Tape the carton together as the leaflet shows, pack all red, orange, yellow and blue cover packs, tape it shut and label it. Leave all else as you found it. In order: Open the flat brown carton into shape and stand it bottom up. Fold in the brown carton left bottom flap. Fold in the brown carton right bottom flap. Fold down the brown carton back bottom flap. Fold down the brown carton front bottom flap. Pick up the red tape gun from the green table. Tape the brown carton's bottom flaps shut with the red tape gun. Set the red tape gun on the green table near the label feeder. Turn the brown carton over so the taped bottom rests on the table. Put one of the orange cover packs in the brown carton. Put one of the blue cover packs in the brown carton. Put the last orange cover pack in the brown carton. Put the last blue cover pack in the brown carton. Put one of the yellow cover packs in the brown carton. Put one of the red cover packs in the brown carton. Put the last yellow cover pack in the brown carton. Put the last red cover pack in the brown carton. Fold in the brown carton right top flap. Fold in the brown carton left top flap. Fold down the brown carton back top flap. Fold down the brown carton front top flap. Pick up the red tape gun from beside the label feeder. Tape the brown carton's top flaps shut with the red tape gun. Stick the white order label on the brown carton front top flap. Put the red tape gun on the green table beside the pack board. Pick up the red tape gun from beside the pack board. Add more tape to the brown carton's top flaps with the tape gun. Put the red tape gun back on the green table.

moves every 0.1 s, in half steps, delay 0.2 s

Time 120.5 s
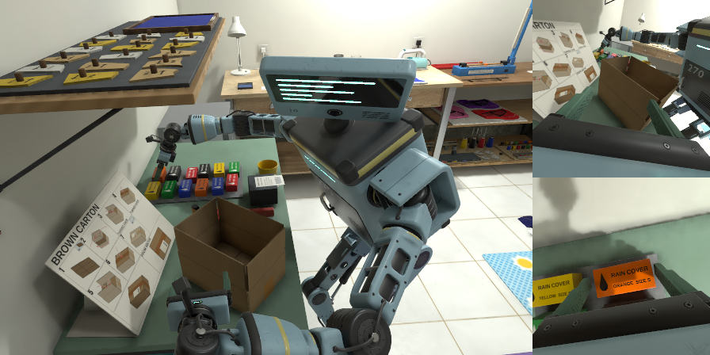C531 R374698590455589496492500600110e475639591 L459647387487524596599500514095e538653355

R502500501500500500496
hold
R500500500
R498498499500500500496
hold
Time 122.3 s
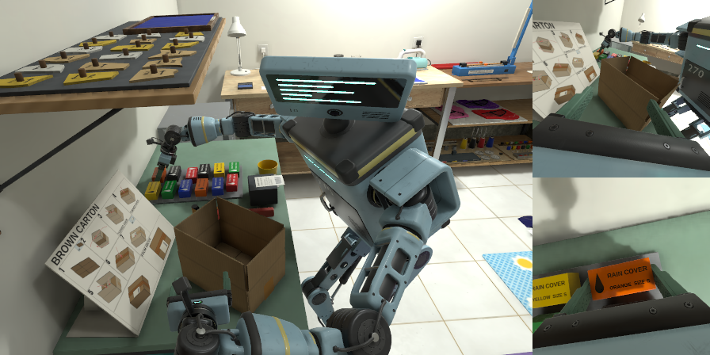C531 R374692589455589496492500600094e476636593 L459647387487524596599500514095e538653355

R554450409499516497500
R557452399499516497500
R560450396499516497500
R558448395499516497500
R559446397499516497500
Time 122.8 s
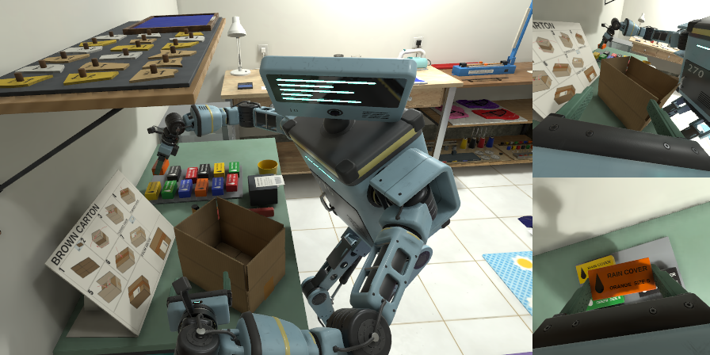C531 R386676568456590502505500600094e481630599 L459647387487524596599500514095e538653355

R559446393499516497500
R558448395499516497500
R558446395498514499500e456494457
R559446393498514499500
R561448394499514497500
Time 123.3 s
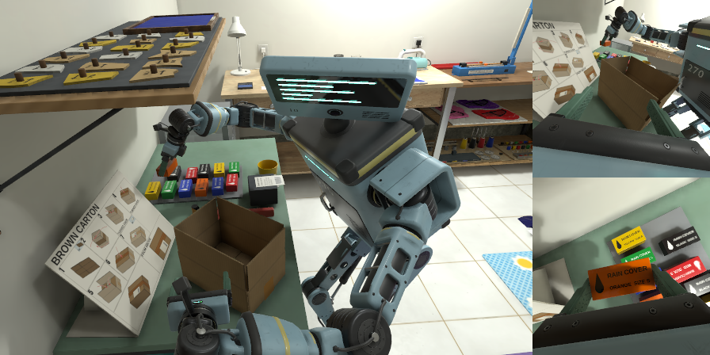C531 R402661541458590508520500598094e473630592 L459647387487524596599500514095e538653355

R559450393499514497500e445476429
R559452393501514498500e449446426
R562452392500514500500e454430422
R562456392500514500500e462420418
R562458392500516500500e471408409 Le498498499
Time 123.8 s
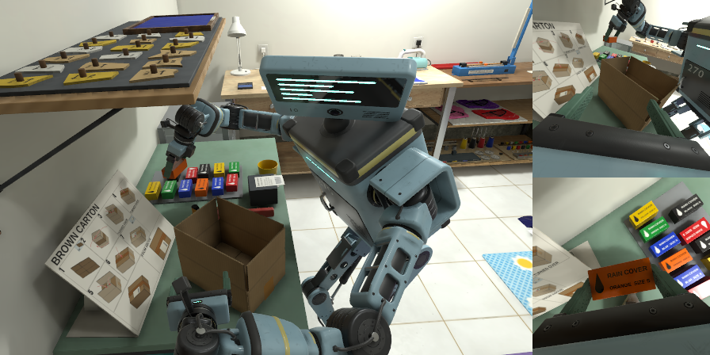C531 R418647512459590514532500595094e460620573 L459647387487524596599500514095e538653355

R562460392500516500500e482400407
R563468391498516499500e495398398
R564472389498516499500e508396388
R565482390500518500500e523400383
R565490387502520501500e532414376
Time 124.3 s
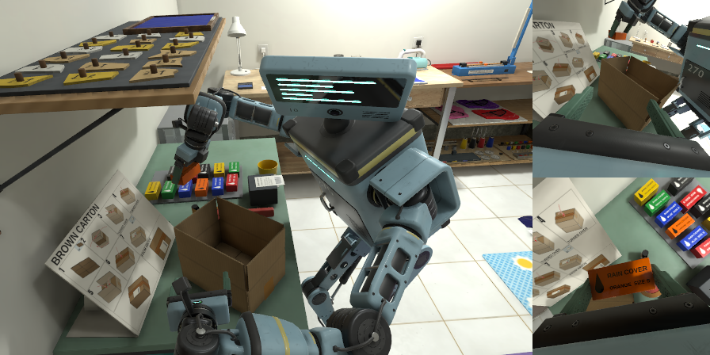C531 R435637484461590520546500589094e456594546 L459647387487524596599500514095e538653355

R564504389501520503500e529452370
R560518396499518502500e522488380
R539518433500512500500
R516506474
hold
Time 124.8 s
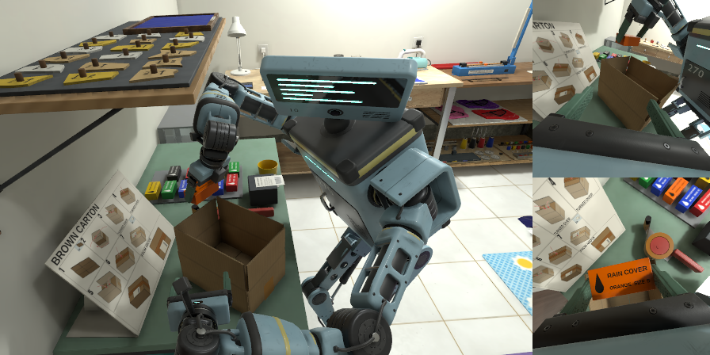C531 R452638455464589528561500580094e463583515 L459647387487524596599500514095e538653355

R498500503
hold
hold
R498548499
R497598501500498500500
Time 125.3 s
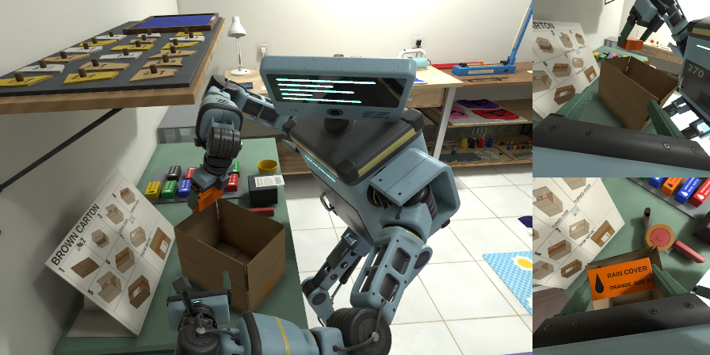C531 R453638454465589528561500579094e463583515 L459647387487524596599500514095e538653355

R496628502
R497634501
R500636500
R501636498
R500632500e490568475
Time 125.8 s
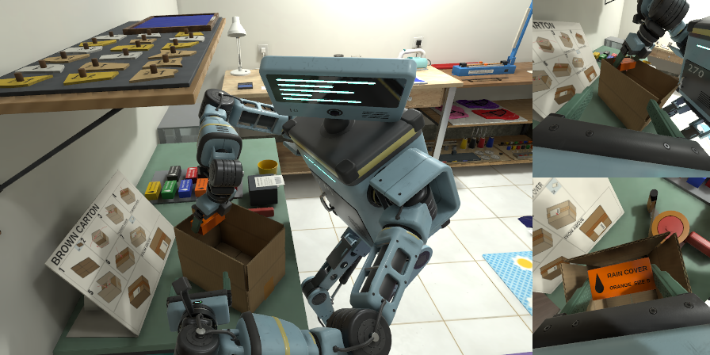C531 R452666454464589528561499579094e458599512 L459647387487524596599500514095e538653355

R500620500
R500588500
R498552499
R500524500
R501508498
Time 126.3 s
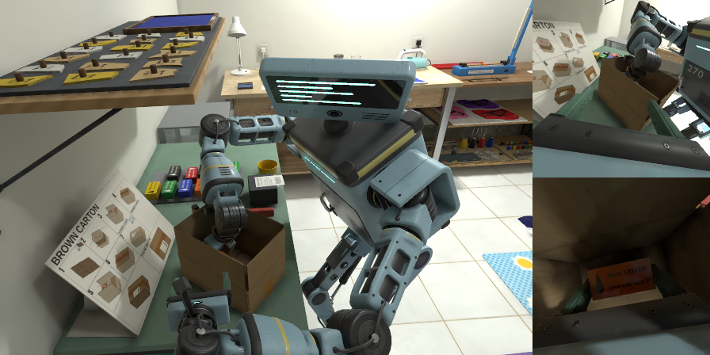C531 R452696454464589528561499580094e456614507 L459646387487524596599501514095e538653354

hold
hold
R499500502500500500512
hold
hold
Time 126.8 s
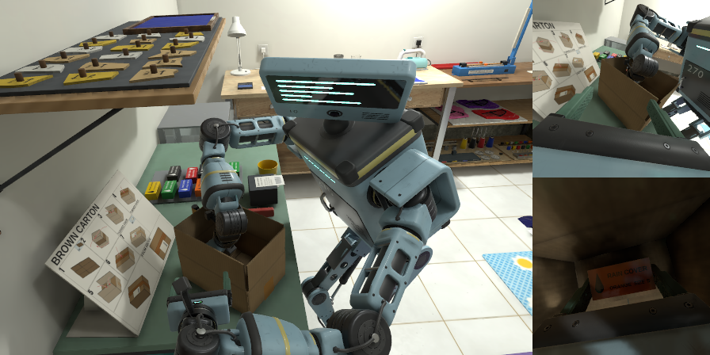C531 R452698454464589527560500580094e456615506 L459647387487524596599500514095e538654354

hold
R500490500
R500444500
R500394500
R503368499e509418524
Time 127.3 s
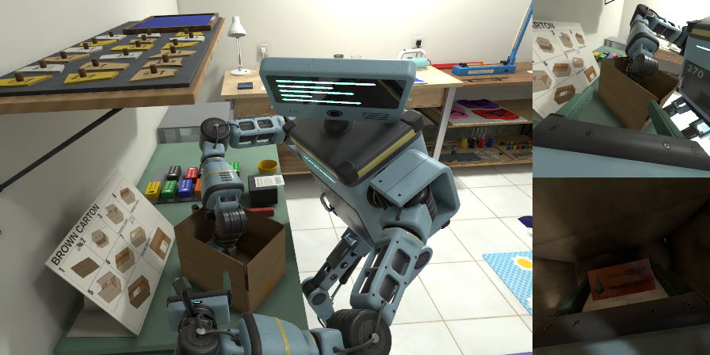C531 R452696454464589528560499580106e456612508 L459647387487524596599500514095e538654354

R502366501
R500368500
R498374503500500500496
R491392523499494497500
R481420550500488496500
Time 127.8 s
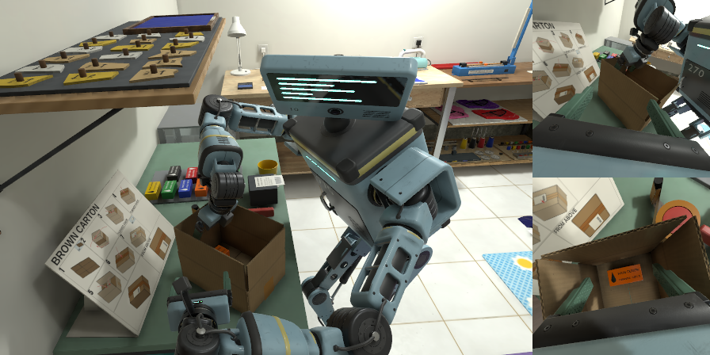C531 R452661454464589527560500580106e459592514 L459647387487524596599500514095e538653355

R465458584500482493496
R455492606498478492500
R452514620498478492496e496518641
R452522620498478492500e508524636
R453524619500480493496
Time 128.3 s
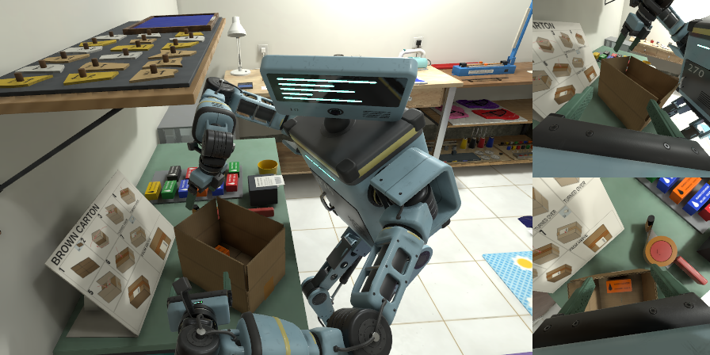C531 R444648474466592521548498588094e458590543 L459647387487524596599500514095e538653355

R453526619500480493500
R453532619499480494496
R454536617499480494500e545546617
R455540615499480494496e550546601
R454540613498482496500e553548589
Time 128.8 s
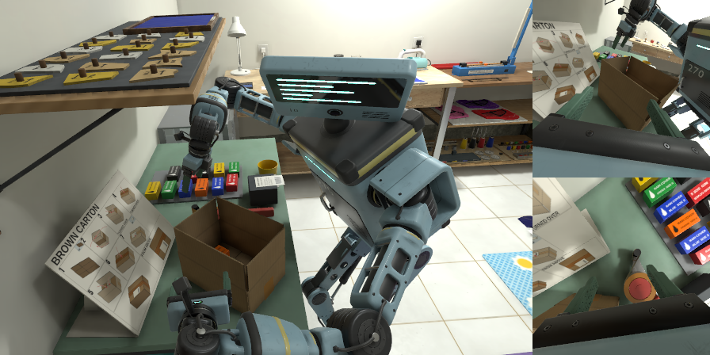C531 R431655506469594513530497595086e465601577 L459647387487524596599500514095e538653355

R453546614498482496496e557550582 L500500500
R456550614498480496500e557544568
R457552612498478496496
R458556606498478496500
R459564604498476496496
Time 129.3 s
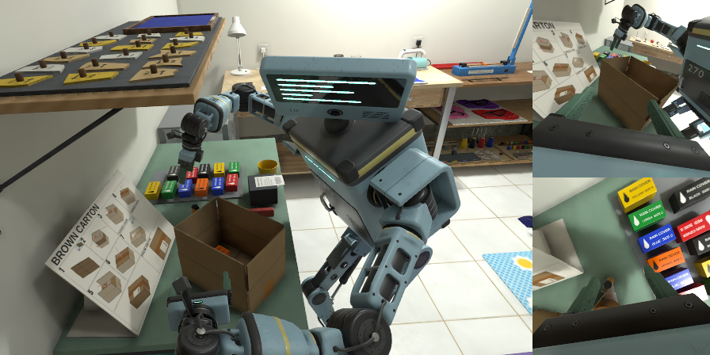C531 R419668536472596505512498599074e480614598 L459647387487524596599500514095e538653355

R462564596499476497500
R477540561500486500496
R492514521500494500500
R498498499500498500496
R499498497
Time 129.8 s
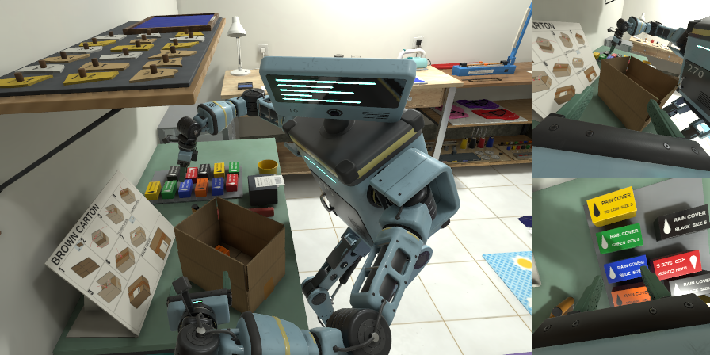C531 R410681558474597498495500600066e487620604 L459646388487524596599500514095e538653355

R500500500500502500496
R500500500
R501500498500500500496
hold
R500500500500500500496
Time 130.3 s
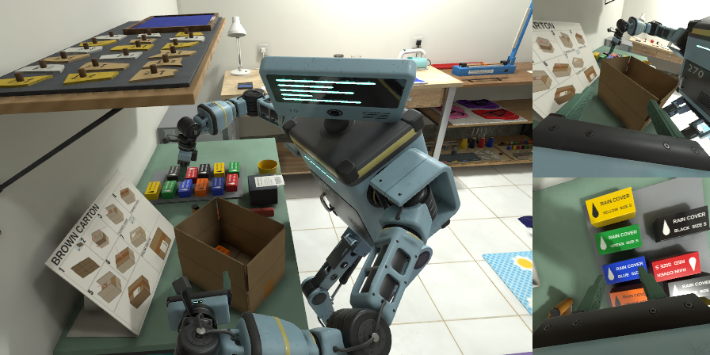C531 R410681558475597498495500600054e487620604 L459647387487524596599500514095e538653355

hold
R500506500500500500496
R500534504
R500560507500498500500
R500556504
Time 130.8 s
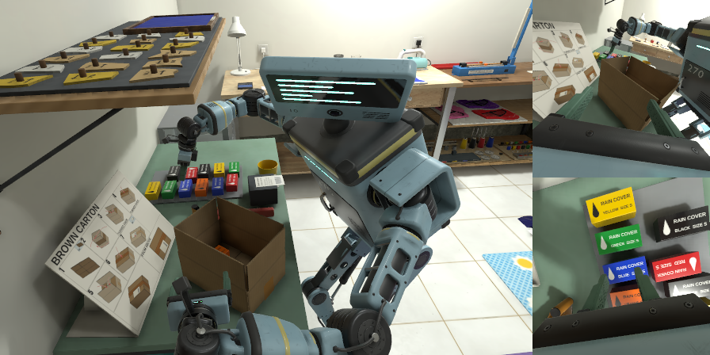C531 R410682558475597498495500600046e487620604 L459647387487524596599500514095e538653355

R500536500
R501516491
R501508484
R502508478
R503506476498500499540
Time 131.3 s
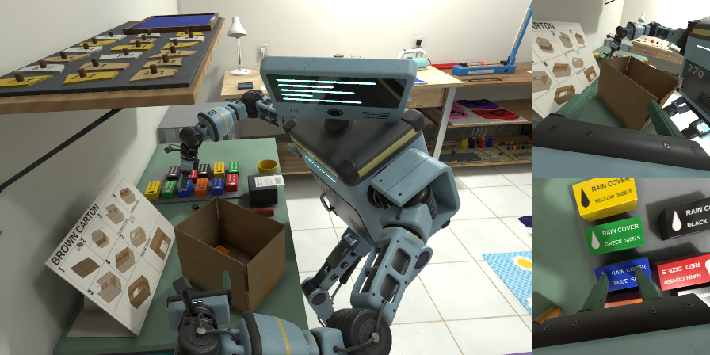C531 R410692558474597499494500600046e485621603 L460646387487524596599501514095e538653355

R502500482498500499540
R502492492500500500540
R500484500500500500540
R500480500
R500480500e502492504
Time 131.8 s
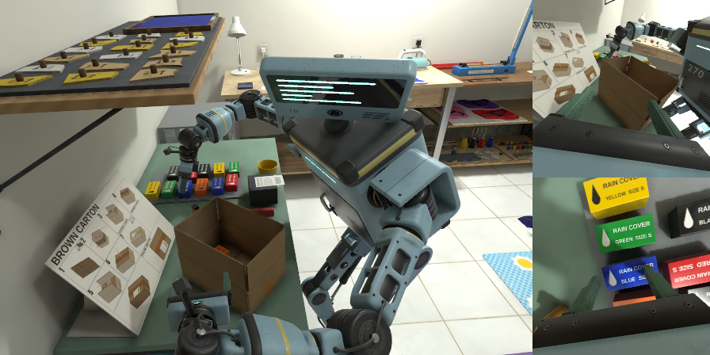C531 R411691554474597499494500600092e484621602 L459647387487524596599500514095e538653355

R500482500e503492502
R500488500e502496501
Re500498500
hold
hold
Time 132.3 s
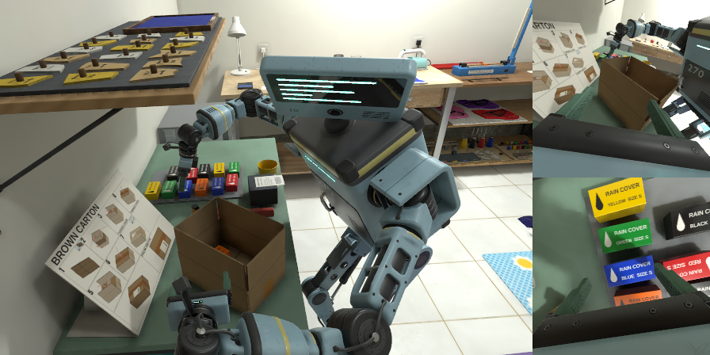C531 R411687555474597499494500600110e485620602 L459647387487524596599500514095e538653355

R499524509500498500500
R498548515
R499556513
R500548504
R500548500497498498496
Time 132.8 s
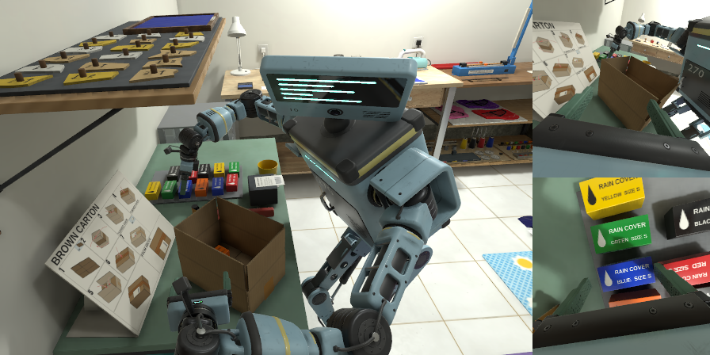C531 R410692557474596500493499600110e484621602 L460646387487524596599501514095e538653355

hold
R499500497497500501496
R503496499499500502496
R501498498499500502496
R500500500500500500496
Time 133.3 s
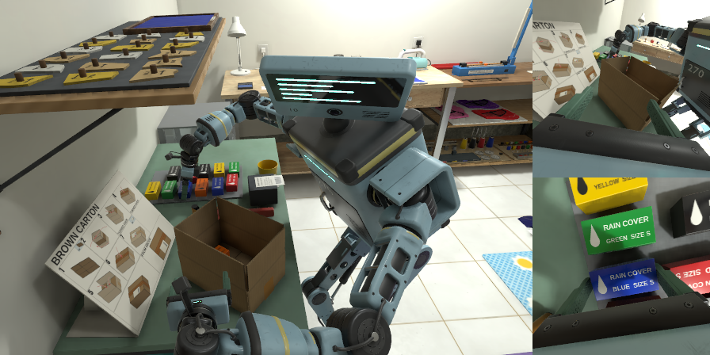C531 R411698557474597498493500600102e484622601 L459646387487524596599501514095e538653355

R500500500500500500496
R500498500500500500496
R500498500500500500496
hold
R500500500500500500496
